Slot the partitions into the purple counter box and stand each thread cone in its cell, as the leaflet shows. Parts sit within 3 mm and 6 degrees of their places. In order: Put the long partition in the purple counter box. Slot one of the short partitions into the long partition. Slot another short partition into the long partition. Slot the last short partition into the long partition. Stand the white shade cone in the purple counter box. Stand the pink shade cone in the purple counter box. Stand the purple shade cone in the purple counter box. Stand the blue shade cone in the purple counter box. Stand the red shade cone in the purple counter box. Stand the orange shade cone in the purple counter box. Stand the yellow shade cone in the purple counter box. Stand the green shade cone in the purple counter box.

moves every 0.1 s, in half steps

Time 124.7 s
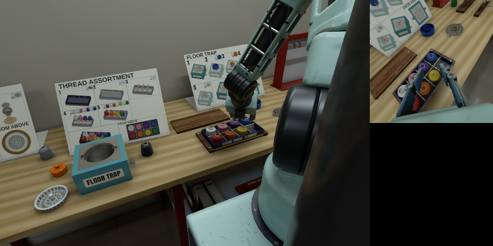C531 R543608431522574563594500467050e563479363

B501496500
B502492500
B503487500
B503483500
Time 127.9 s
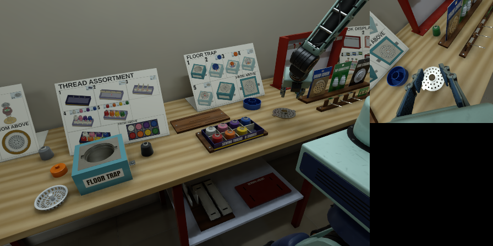C531 R607608476525574562593500462050e624480405

R517496578498522501500
R519494588498526501500e478528533
R522494594498528501500e481536535
R531494594501530502500e484542536
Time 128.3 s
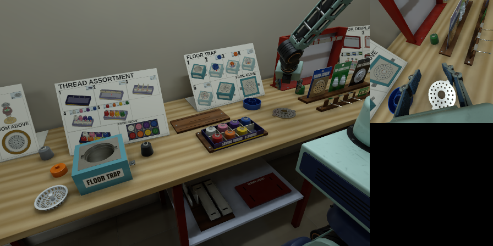C531 R612607494536575555584500445068e619486411

R537494593501528502500e489550538
R545494592500528500500e492556539
R551496586500528500500e494562538
R561498578500530500500e496568535
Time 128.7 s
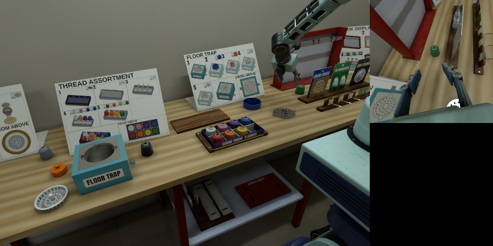C531 R620606512545576546572500430068e617498420

R572498568500530500500e499572531
R577500550502526499500
R573504534502522499500
R556514520502514499500
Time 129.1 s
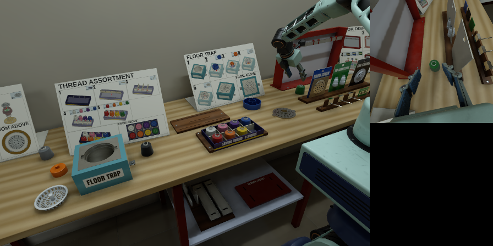C531 R636606525554577534554499416068e617512426

R537524513502506499500
R519522509502502499500
R509514505
hold
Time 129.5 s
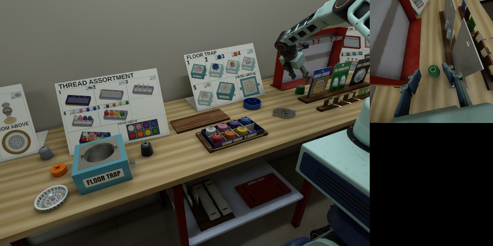C531 R642611527555577532551500414068e617518427

R501502502
hold
hold
hold
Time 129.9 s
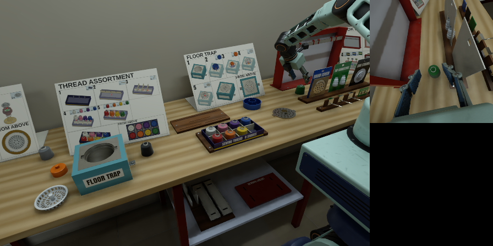C531 R642611528555577533551500414068e617518427

R504512500
R512528501
R515536504
R513536505
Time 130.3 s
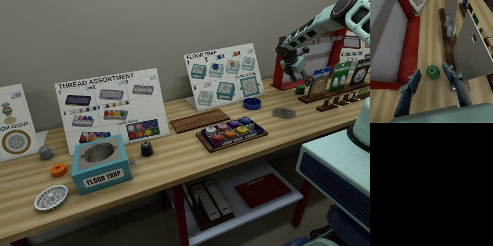C531 R644617528555577532551500414068e618522428

R509528505
R506522504
hold
hold
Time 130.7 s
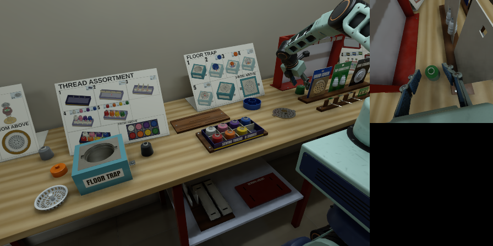C531 R645621529555577533551500414068e617526429

hold
R500500500500500500462
hold
hold
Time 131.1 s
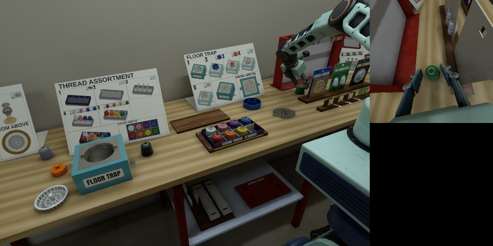C531 R645620529555577533551500414050e617526429

hold
hold
hold
hold
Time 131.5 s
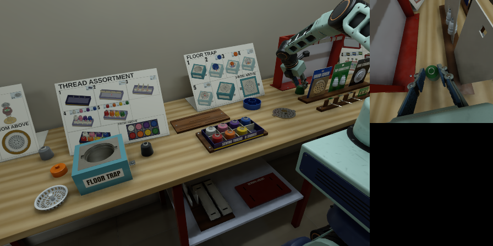C531 R645620529555577533551500414039e617526429

hold
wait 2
R500478500
R497454499e510470493
R490430493e511450486
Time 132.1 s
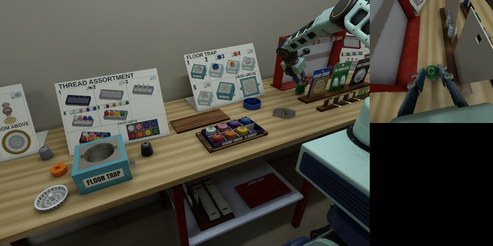C531 R645616529555577533551500414039e618523428

R477422489500498500500e507436481
R448434474500494500500
R422456461500490500500
R409480452500490500500
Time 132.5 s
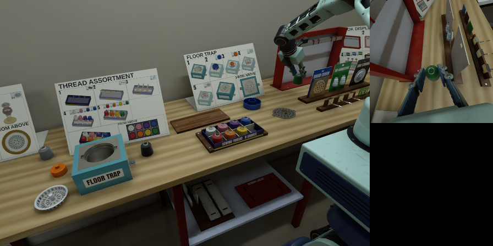C531 R635602523554576536555501417039e618507424

R407496448498490501500
R407502444497488499500e478460486
R410502440497488499500
R412502435498488501500
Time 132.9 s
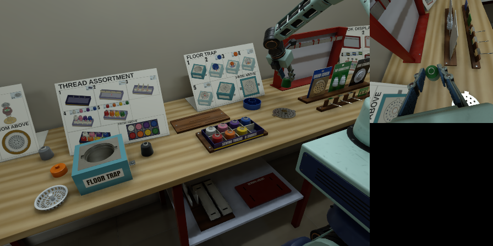C531 R617601513551576540562500421039e612496420

R417502431498488501500
R421502426498488501500e478464482
R425500425498490501500e481468483
R426502422498490501500e476470482
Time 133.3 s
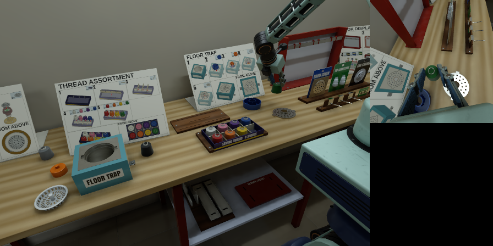C531 R598601496546576545569501428039e607488416

R425502420498488501500e472472482
R429500419498488501500e470474483
R433500419497488499500e471476485
R436502415499490498500e469480486
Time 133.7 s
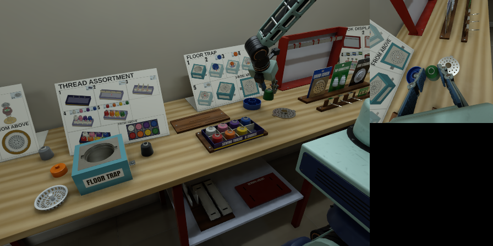C531 R582601478542576549576500435039e601482412

R436502415500490500500e467482487
R441500413498488501500e469482486
R444500409498488501500e467484487
R446502408498488501500e465488486
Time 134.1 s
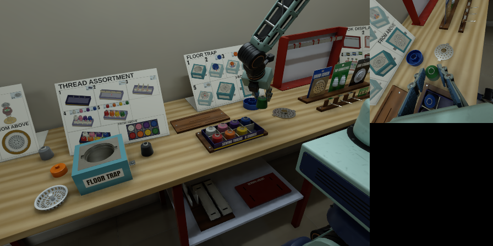C531 R569601459537576553582501442039e594477409

R446502408497488499500e459492488
R450506413499490498500e457500494
R457512423500492500500e459508502
R472526449498494501500
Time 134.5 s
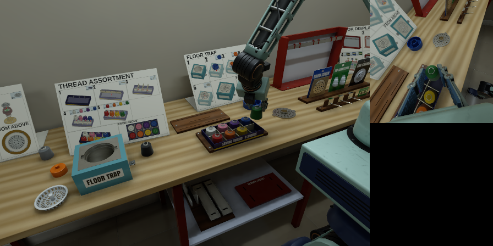C531 R559602442533576556586501449039e585477407

R485536474
R494534492
R497520499
R500508500
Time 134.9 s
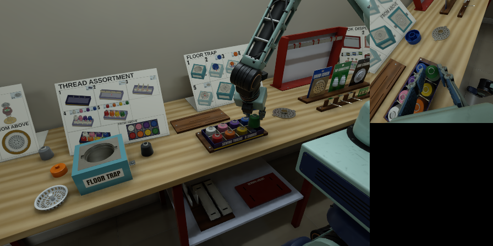C531 R556609437532577556587500450039e580482411

hold
hold
R500514500
R500530500499498498500
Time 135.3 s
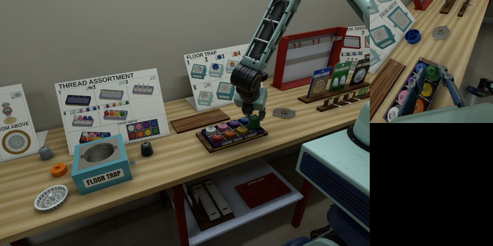C531 R556610437532577556587501450039e580483412

R501538502
R500538500500500500500
R499532498
R500524500e498524514
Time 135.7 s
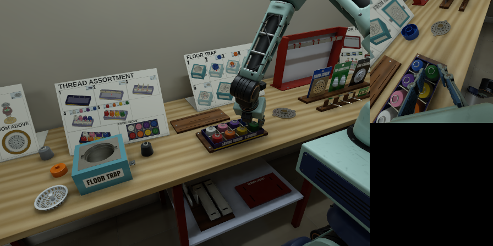C531 R556617437532576556587500451039e576490416

R500512500
hold
hold
R500500500500500500500
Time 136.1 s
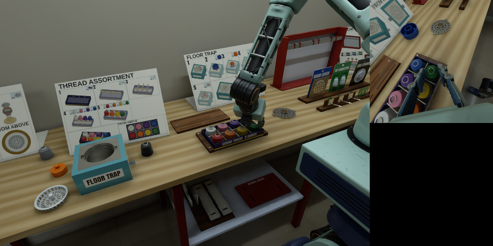C531 R556619437532576556587500450039e577492417

hold
hold
hold
R500502500500500500511
hold
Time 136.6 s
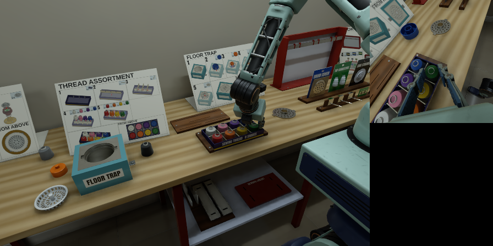C531 R556619437532576556587500450041e577492417

R501504502
hold
R500500500498500501500
hold
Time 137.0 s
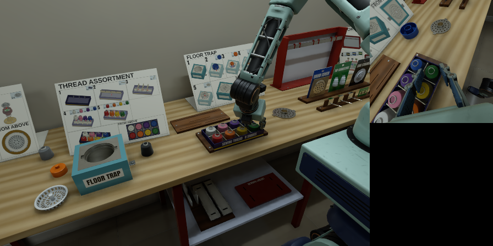C531 R556620437532577556587500450050e577492417

hold
hold
R500480500
R500458500
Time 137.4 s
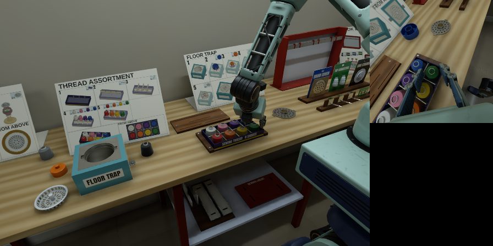C531 R556617437532577556587500451050e578490416

R497436495
R493422490500500500540e523436454
R485420474500500500540e516438449
R476422458499500498540e505444445
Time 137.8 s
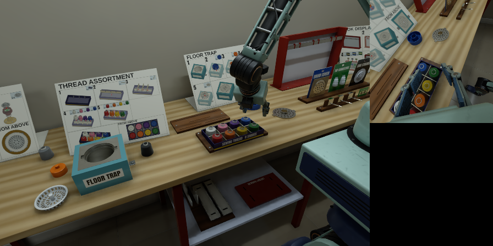C531 R554600433531577556587500451070e582477406

R471430452499500498540e498452448
R473440453500500500540
R480456463500500500540
R483468473499502498533
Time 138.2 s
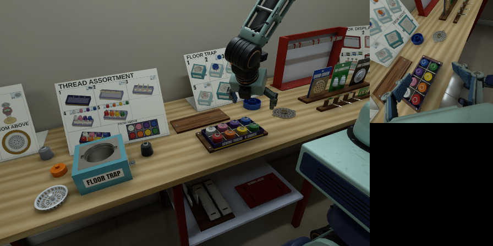C531 R549588424531577556587500451126e582467395

R488480484499502498500
R494488492
R500494496
R499498498
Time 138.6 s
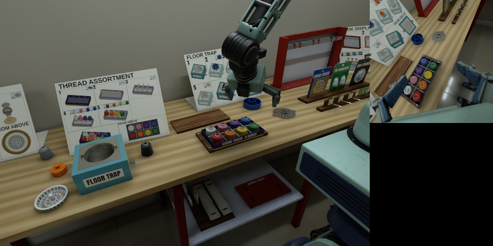C531 R547586422532577555587500450138e581465393

hold
hold
hold
hold
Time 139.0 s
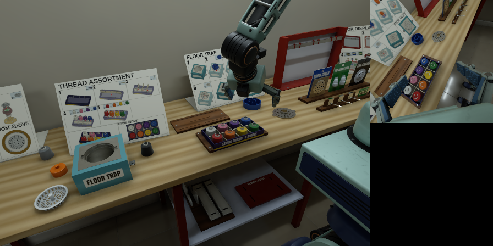C531 R547586422532577555587500450138e581465393

hold
hold
hold
hold
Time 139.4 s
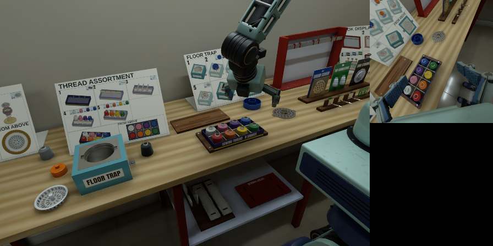C531 R547586422532577555587500450138e581466393

done
